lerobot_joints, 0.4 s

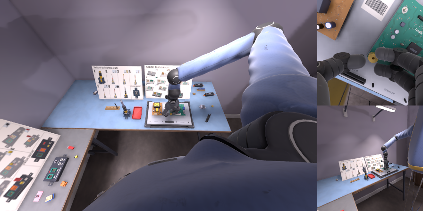R joints 92 54 -121 130 -66 -18 -112, 504 -290 829, 0 0 -100, 8 -100 0, 14, tips 0 -19 158, 15 17 160, -15 18 160. Torso joints 768. Base. Head -22 54. Camera 124 -35 1574, 54 -22 -81, -37 -93 0
{"j1.pos": 91.7, "j2.pos": 53.7, "j3.pos": -121.5, "j4.pos": 130.3, "j5.pos": -65.8, "j6.pos": -18.4, "j7.pos": -112.2, "grip.pos": 9, "thumb_x.pos": 0.0, "thumb_y.pos": -18.7, "thumb_z.pos": 158.4, "index_x.pos": 15.2, "index_y.pos": 17.1, "index_z.pos": 160.1, "middle_x.pos": -15.2, "middle_y.pos": 17.6, "middle_z.pos": 160.1, "t1.pos": 768.4, "forward.pos": 0.0, "left.pos": 0.0, "turn_left.pos": 0.0, "pan.pos": -22.0, "tilt.pos": 54.1}

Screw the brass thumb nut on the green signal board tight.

{"j1.pos": 91.7, "j2.pos": 53.5, "j3.pos": -122.7, "j4.pos": 129.9, "j5.pos": -64.6, "j6.pos": -18.7, "j7.pos": -156.0, "grip.pos": 9, "thumb_x.pos": 0.0, "thumb_y.pos": -18.6, "thumb_z.pos": 158.4, "index_x.pos": 15.2, "index_y.pos": 16.3, "index_z.pos": 159.9, "middle_x.pos": -15.2, "middle_y.pos": 17.7, "middle_z.pos": 160.2, "t1.pos": 773.2, "forward.pos": 0.0, "left.pos": 0.0, "turn_left.pos": 0.0, "pan.pos": -22.0, "tilt.pos": 54.1}
